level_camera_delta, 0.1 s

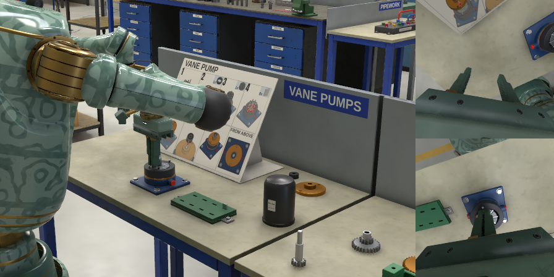R -139 590 1597, 0 100 0, -65 0 76, 2. L -236 528 1793, 0 100 0, -4 0 -100, 60. Base. Camera 659, 0 31 95, 100 0 0

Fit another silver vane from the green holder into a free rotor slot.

R500504500500500500498 L500500500 B500500500
